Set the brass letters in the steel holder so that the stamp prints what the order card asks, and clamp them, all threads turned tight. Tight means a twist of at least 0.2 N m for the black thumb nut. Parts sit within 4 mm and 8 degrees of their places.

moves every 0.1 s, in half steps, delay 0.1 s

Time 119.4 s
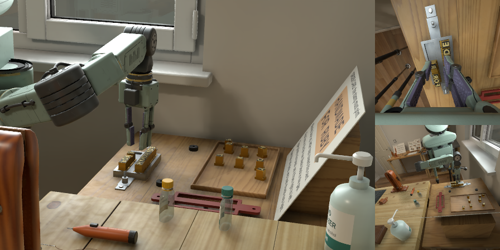C518 R474626615500600500589500455028e447576529

R569494530500594500500e540490536
R566496529501592497500e546510535
R566496529501594497500e538498537
R566496529500594500500e538502537
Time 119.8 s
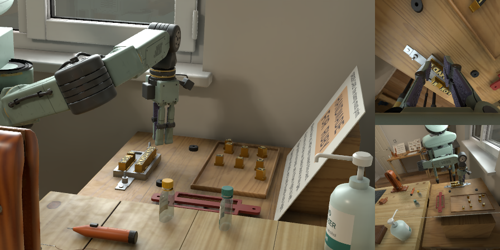C518 R488625621500600500542500409028e454572537

R566496529500594500500e538500540
R566498529499594498500e536498541
R565500527499594498500e536506541
R566500529501594497500e532502543
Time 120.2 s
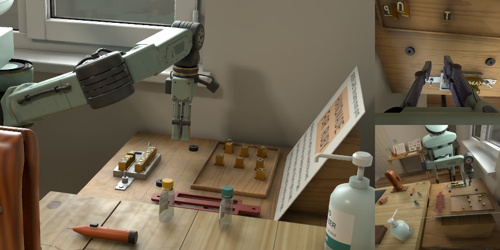C518 R502624627499600500475500403028e462572546

R566502529501594497500e526490545
R569498530499596498500e530498547
R566500529499594498500e533510548
R568504528500594500500e530506550
